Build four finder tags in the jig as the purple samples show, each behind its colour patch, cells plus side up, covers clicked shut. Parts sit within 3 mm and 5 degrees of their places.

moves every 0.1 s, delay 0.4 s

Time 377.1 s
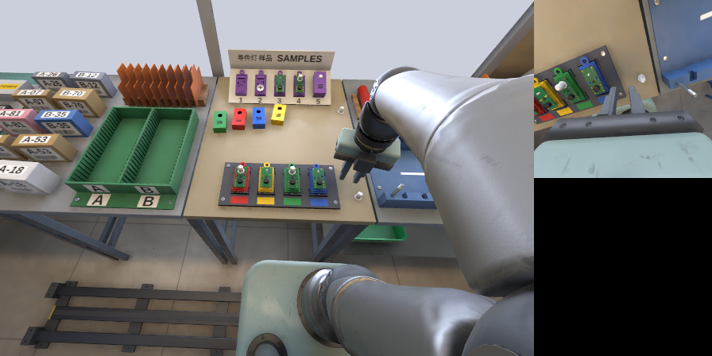C557 R553613320499600500596501471021e527518242

R501505500
hold
R500500500
hold
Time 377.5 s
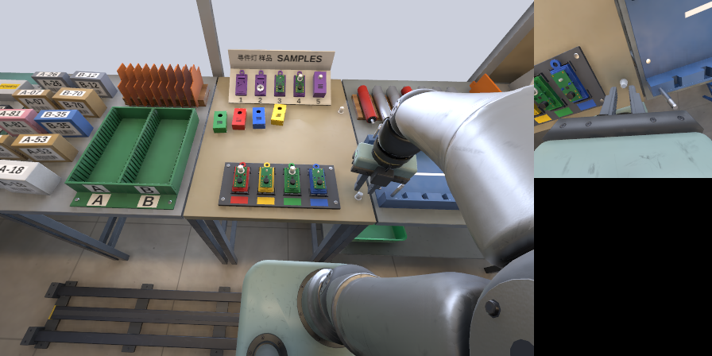C557 R560618318500600500596500471021e528518244

hold
R500508500
R500516500
R500517500
R500514500
R500508500
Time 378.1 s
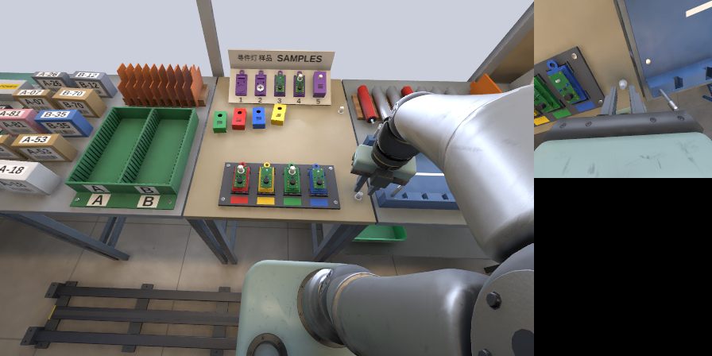C557 R560619318500600500596500471021e529517245

R500503500
hold
R500500500500500500489
hold
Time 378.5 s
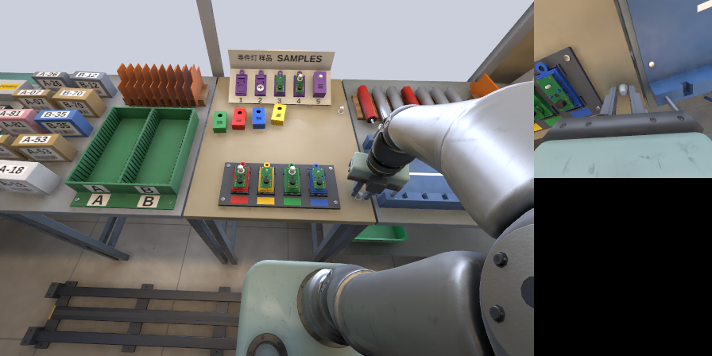C557 R560626318500600500596500471021e531517249

hold
hold
hold
hold
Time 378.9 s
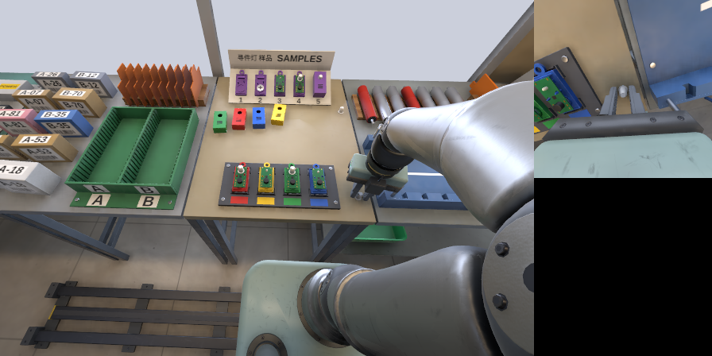C557 R560626318500600500596500471013e531517249

R499488500
R496476502
R486468508
R476466515
R466473520
R460485524
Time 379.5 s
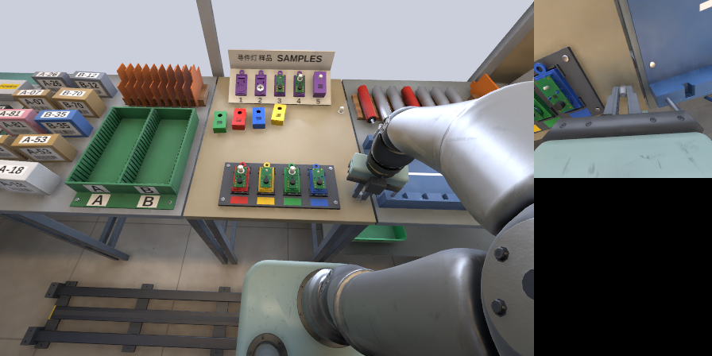C557 R559623318500600500596500471013e529517246

R462496523
R467502519
R477505513
R487506508
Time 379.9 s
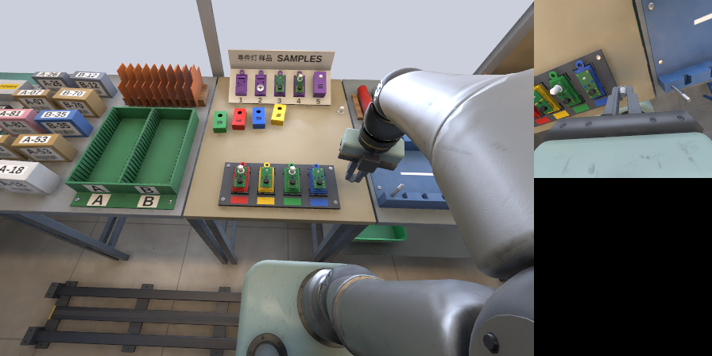C557 R547610325501600500596499471013e528518244

R494505503
R498504501
hold
hold
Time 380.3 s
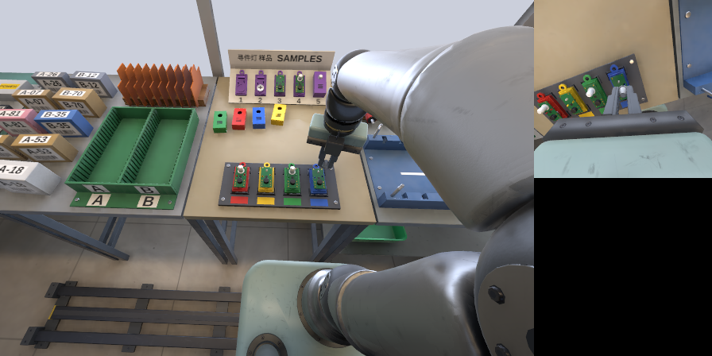C557 R535611333501600500596499471013e531517250

hold
R500509499
R500517499
R500516500
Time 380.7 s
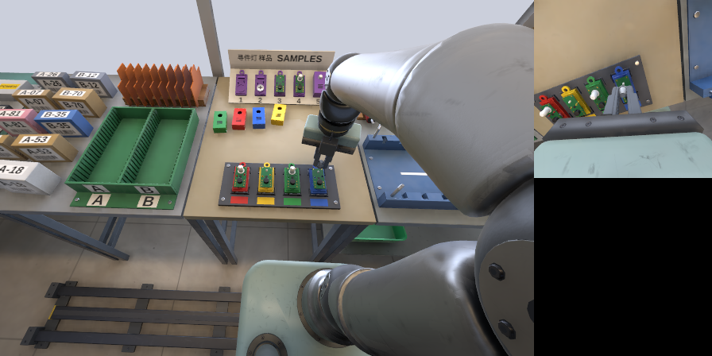C557 R534612333500600500596500471013e531517250

R500512500
R500507500
hold
hold
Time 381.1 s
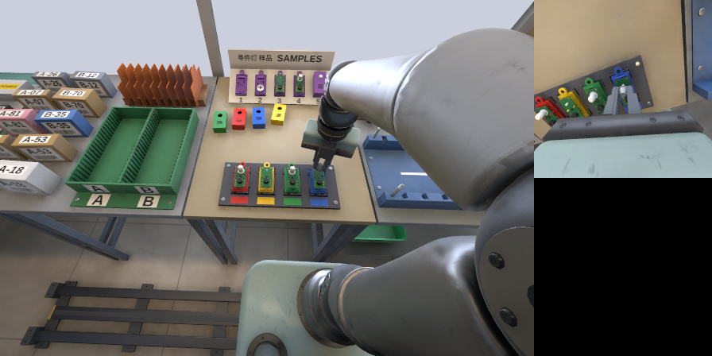C557 R534617333500600500596500471013e532516253

R500500500
hold
hold
R500500500500500500508
